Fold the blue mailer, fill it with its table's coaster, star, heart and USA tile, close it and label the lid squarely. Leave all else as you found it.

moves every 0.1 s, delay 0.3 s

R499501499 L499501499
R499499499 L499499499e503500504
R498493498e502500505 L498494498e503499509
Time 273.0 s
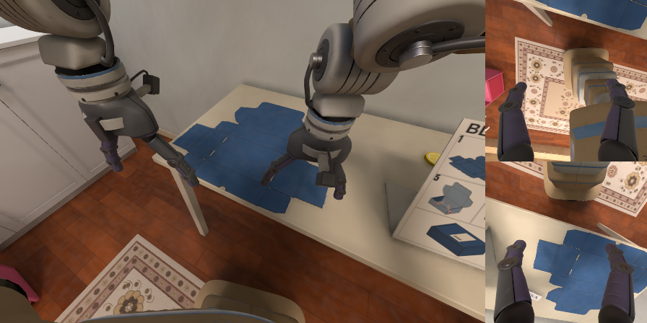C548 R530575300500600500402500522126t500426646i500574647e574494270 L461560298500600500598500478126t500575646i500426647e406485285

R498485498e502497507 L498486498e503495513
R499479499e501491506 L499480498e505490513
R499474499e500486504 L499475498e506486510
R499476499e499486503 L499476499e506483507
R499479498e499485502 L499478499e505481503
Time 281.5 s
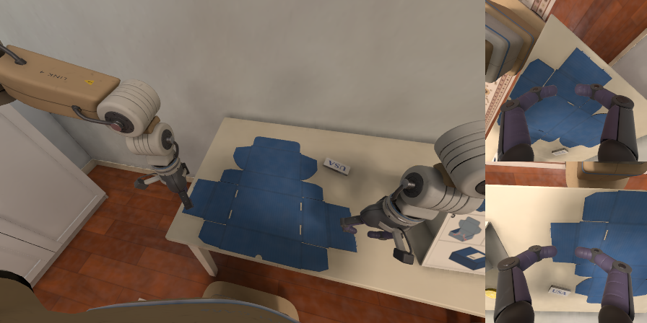C549 R576616290502600507403500523025t500479630i500520631e616518261 L460616317507600503454500589025t500521630i500480631e407520306

R517527517502500506500 L490527523496468494500
R522533521503500507500 L488533529496462494500
R522532520503500507500 L488532529496462494500
R522532520503500508500 L488532528496461493500
R521531519503500507500 L489531525497463494500
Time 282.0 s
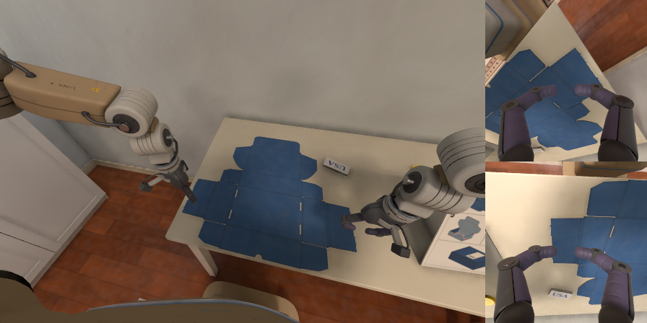C548 R581624296496600508403494523025t500479630i500520631e619523260 L457624324511599502430507571025t500521630i500480631e404525306

R513529511503500504500 L493529514499477496500e512524506
R504528502e489521513 L498527503e518519508
R499522498 L501521498
R498516498 L501516497
R497510498500501500500 L502511496500500500500
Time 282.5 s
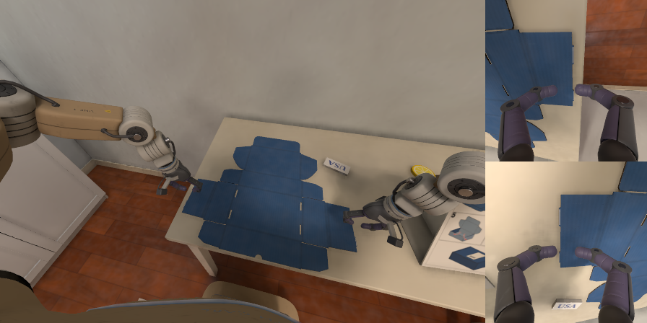C549 R590640305485598512404483522025t500479630i500520631e624536256 L453640337519598504404517522025t500521630i500480631e400538305

R495505498 L504505496
R493502499 L506501496
R491500499 L507500495
R494496499 L505497496
R496492497t500502500 L502493496
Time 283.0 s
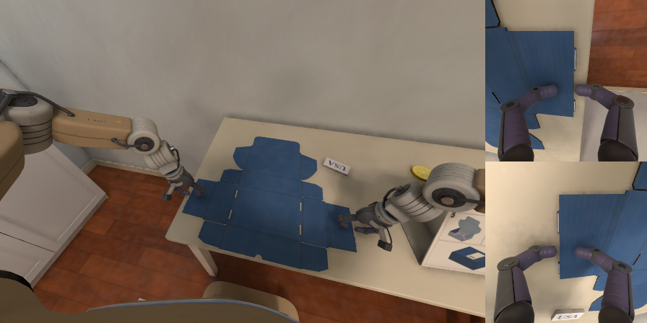C549 R588646306485598513404483523025t500479630i500520631e623541258 L454646337519598505404518522025t500521630i500480631e402543306

R496491492 L500491490t500497499
R495492486500499500500t500505499e498505502 L499491483t500496498
R493492483 L499491479500499500500
R492491483500499501500t500506498 L500490479500499499500t500495497
R490485490501500506500t500507497 L504485485499500495500t500494497
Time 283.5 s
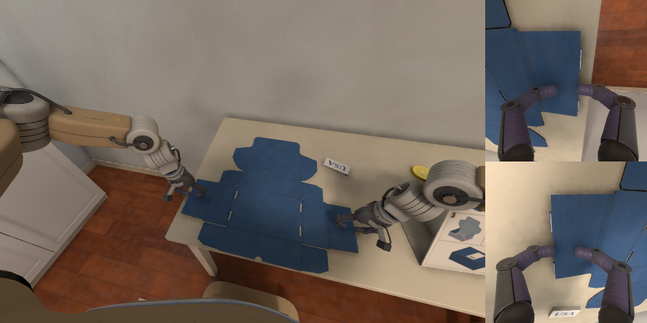C549 R586643304486598513404483523028t500476631i500520631e622540258 L455643334519598505404517522028t500524632i500480631e402542306

R487479497502500511500t500508497 L510480492497500490500t500493497
R483477501503500514500t500509496 L516478493496501486500t500491497
R478479502503500515500t500510496 L521479493496501485500t500490497
R474483503504499516500t500510497 L526483492496500484500t500489497
R473489504503499515500t500507499 L527488491496500485500
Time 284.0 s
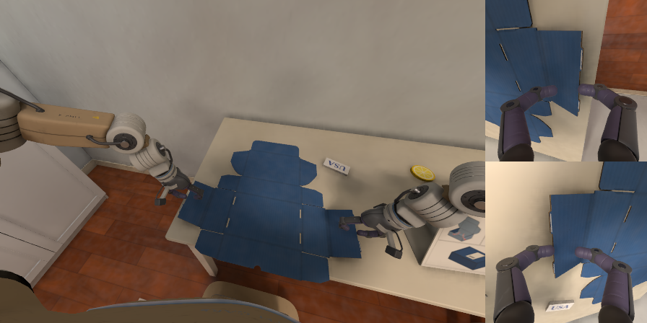C548 R582635300476596515406474522029t500475631i500520631e628538251 L457636328527596503406526521030t500526631i500480631e395539303

R472494504502500509500t500502502 L527493491498500490500t500498503
R472497504t500499503 L528497490t500501504
R474501503t500496504 L525502491t500503504e528503517
R478504502500500501500t500495504 L521505492t500505504
R484505501t500494504 L515505494t500506504
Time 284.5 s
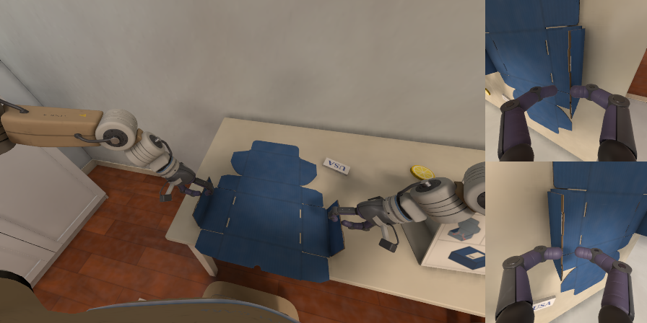C548 R569628303457588519413454519017t500486626i500520631e631539248 L470627326547588499414547519017t500514626i500480631e391540300

R490503500t500493504 L509502495t500506503
R501494497t500494503 L498493498
R511484494t500496502e500488501 L488484500t500503501
R515478494t500497501e503487498 L484478501t500502500
R515478494t500499500e503488497 L484478501t500501499
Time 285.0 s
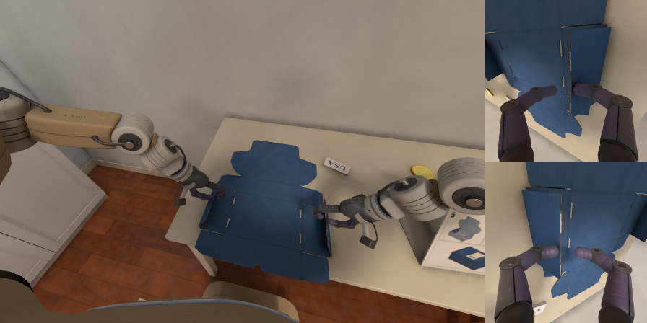C549 R561628305456588519414453519024t500480631i500520631e626541253 L478628323548588498414547519024t500520631i500480631e397541304

R510486496t500501499e499494502 L490487500t500499499
Rt500502498 L497496499t500498499
hold
Rt500502499 Lt500499499
hold
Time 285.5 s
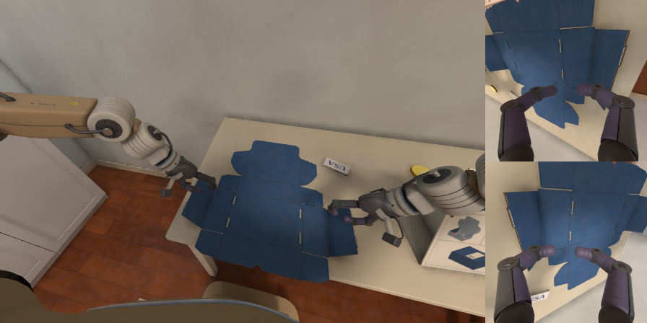C548 R567619303456588519414453519027t500477631i500520631e631534248 L472619325548588499414547519026t500522631i500480631e391535300

hold
hold
R500501497
L499501497
R500501497
R500500497 L499501497
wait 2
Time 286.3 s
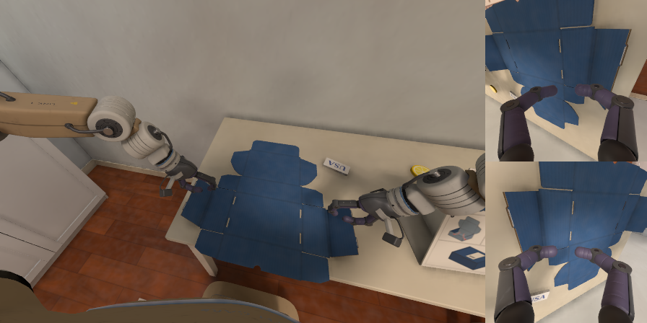C548 R567619303456588519414453519025t500479630i500520631e631534247 L472619325548588499414547519025t500521630i500480631e391535300

R486504503499500497500 L506505479495494499500
R473508508498500494500 L513509460490487497500
R466509510497500492500 L515511453488484496500
R465509510498500492500 L516512453488484496500
R466510509498500493500 L518513455488485496500
R468512508498500495500 L521514457487485494500e511521505
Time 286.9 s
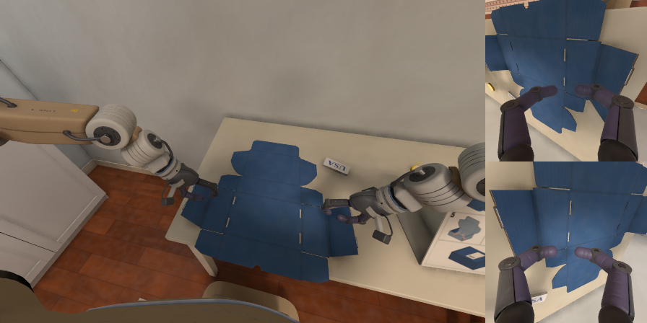C548 R562621305460590518412457520025t500479630i500520631e626535254 L475621317550587497414550508025t500521630i500480631e390538300

R469515507499500496500 L525516459487487492500
R470517507500500497500 L529518463488489491500
R472519506500500498500e463514519 L532520465489490490500
R473521505e464516516 L533521467489490490500
R473521505 L533521467489490489500
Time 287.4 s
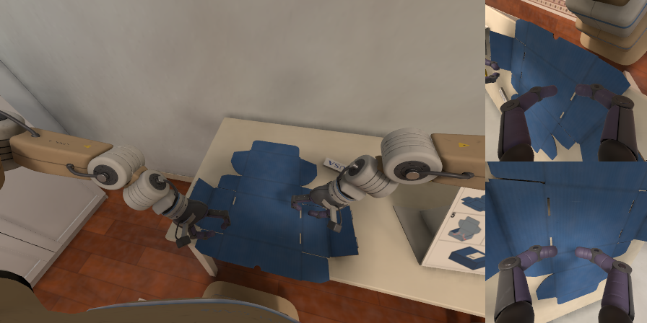C549 R545627311470594514408468521025t500479630i500520631e607537271 L486628294559580493422556472025t500521630i500480631e392550300

R476521504 L530521471490491490500
R485522501 L519525482494494493500
R495521499 L508527494
R501516498 L502522501
R502512497 L501515504
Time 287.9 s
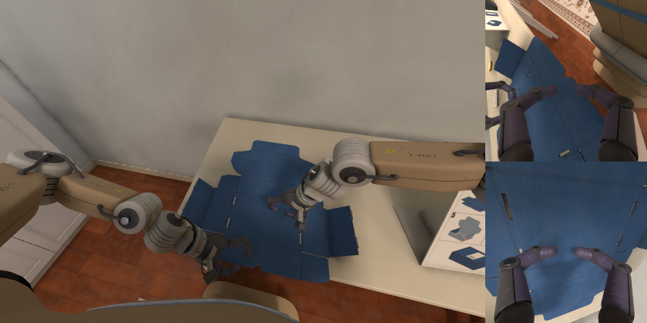C549 R530638315472595513407470521025t500479630i500520631e591544278 L503638277574567489439559447025t500521630i500480631e400571296

R501508497 L502508507
R501508497t500499501 L503501510500500500500
L502491509e507488512
Rt500498502 L501483505500499501500e505484513
Rt500497503 L502477506498497504500
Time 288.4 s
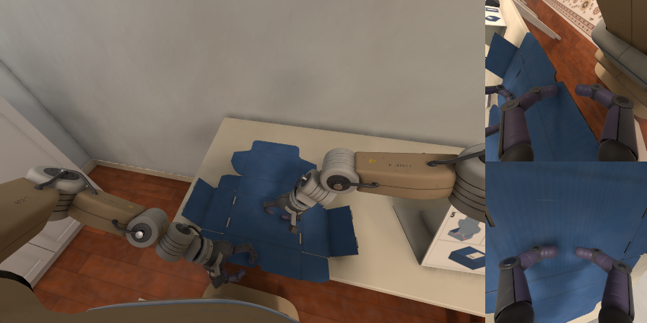C548 R529645316472595514407470521023t500480629i500520631e588549279 L506647278576564490442560445025t500521630i500480631e402578293

L504474509495494507500
Rt500496503 L505474514494492509500t500496499
L506475518494492510500t500495498
Rt500495503 L507478523494491510500t500494498
Rt500495504 L508483526494491510500
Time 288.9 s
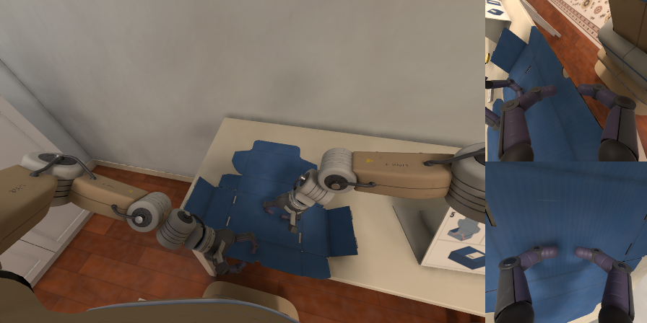C548 R529645317474595514407471521023t500481629i500520631e588549279 L507639283573568491442554440028t500525631i500480631e404570299

Rt500494504 L508489528494491510500t500494498
L508495529496491510500t500495498e528478514
L508501529498495509500t500495498
Rt500494503 L507506528501498508500
L506510525
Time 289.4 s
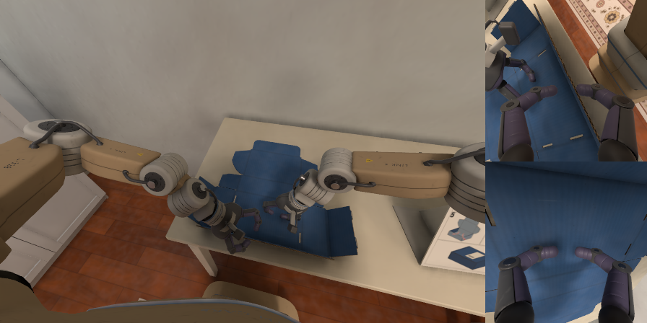C548 R529645317474595514407471521023t500480629i500520631e588549279 L509629295562578493445536425025t500522630i500480631e413557308

R501507495 L505512520501500502500t500498499
Rt500493504 L503510513
R501507495 L501504504
L498495489t500499500
R502505495 L495486475500500499500
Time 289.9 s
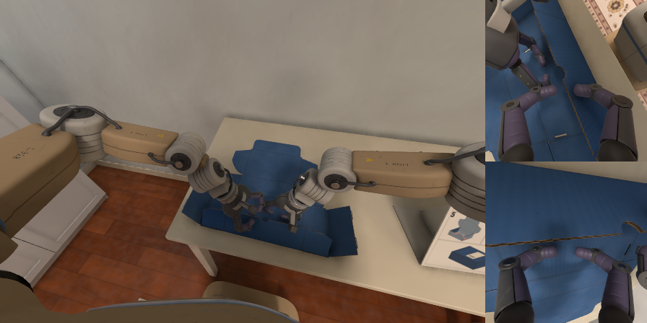C548 R529645317474595514407471521024t500480630i500520631e587549279 L512632309553584494445530422023t500519629i500480631e422553311

R505497494t500493503 L493484467500501496500t500501501e488498498
R510486493 L493485464500503493500e482501496
R513467493 L494484466501505492500t500501500e482503495
R516457491499502501500t500504498 L492483472502505495500t500501500e486498497
R521467478495515501500t500506497 L479489486501502504500e490488500
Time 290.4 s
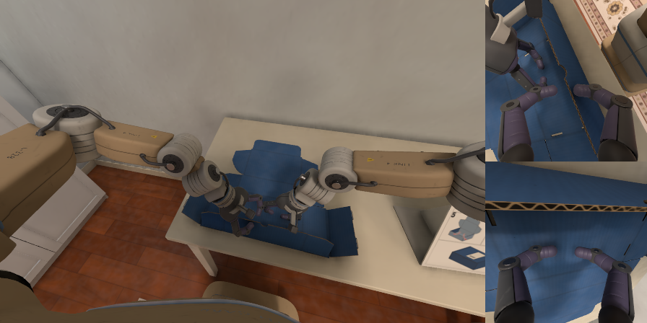C549 R530644316474595514407471521027t500477632i500520631e588548278 L510628303556583495446532422023t500519630i500480631e419552310

R525483465490529501500 L464498500500498512500e494478501
R528492458488536501500e522499489 L457502506499497517500t500501500
R528493456487537500500 L456503508499497518500
R528493456487538500500 L455503508499496518500
R528493457487537500500 L455502508500496518500
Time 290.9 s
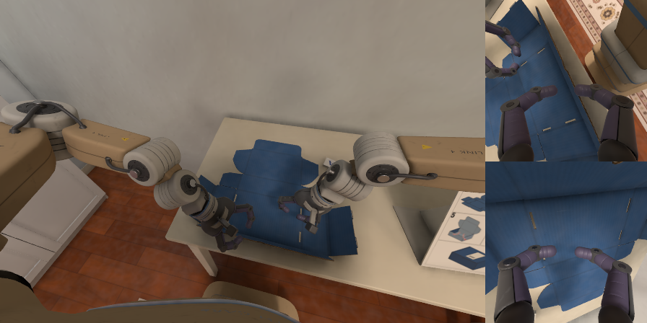C549 R539629308474596514414471542026t500478630i500520631e602539274 L501622293556583494443533425024t500520630i500480631e410548308

R528494457487537500500 L455502508500496519500
R526494460487535500500 L458503507499496518500
R516496474492522499500 L474502503499498511500
L490501500500499505500
R500501497499501499500
